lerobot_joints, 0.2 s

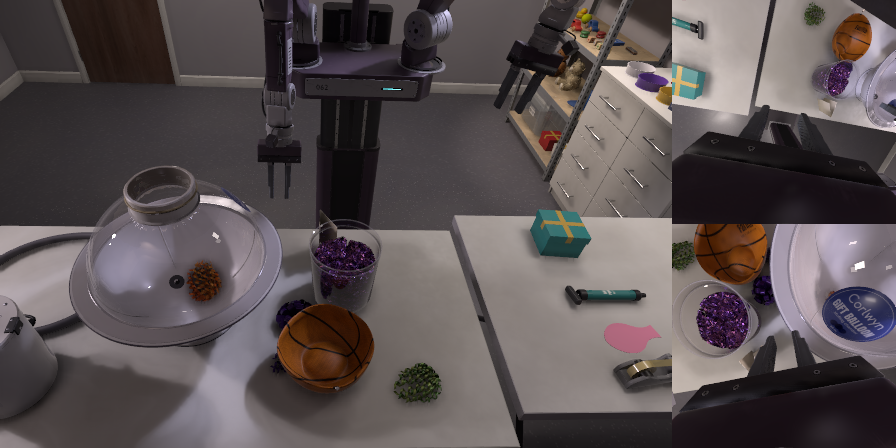R joints 6 47 124 6 -5 -16, 424 -230 343, 23 -4 -97, 5 -100 5, 29. L joints 40 18 101 14 66 -44, 356 358 584, 8 -23 -97, 4 -97 23, 50. Torso joints 946. Camera 1341 -133 1072, -74 5 -68, 3 100 4
{"right_j1.pos": 6.2, "right_j2.pos": 47.4, "right_j3.pos": 124.1, "right_j4.pos": 6.1, "right_j5.pos": -5.3, "right_j6.pos": -15.7, "right_grip.pos": 26, "left_j1.pos": 40.0, "left_j2.pos": 18.3, "left_j3.pos": 101.3, "left_j4.pos": 14.4, "left_j5.pos": 65.9, "left_j6.pos": -43.9, "left_grip.pos": 46, "t1.pos": 945.6}

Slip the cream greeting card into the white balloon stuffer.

{"right_j1.pos": 0.6, "right_j2.pos": 54.6, "right_j3.pos": 127.3, "right_j4.pos": 5.1, "right_j5.pos": -16.9, "right_j6.pos": -7.8, "right_grip.pos": 26, "left_j1.pos": 40.0, "left_j2.pos": 18.4, "left_j3.pos": 101.2, "left_j4.pos": 14.4, "left_j5.pos": 66.0, "left_j6.pos": -43.9, "left_grip.pos": 46, "t1.pos": 945.6}
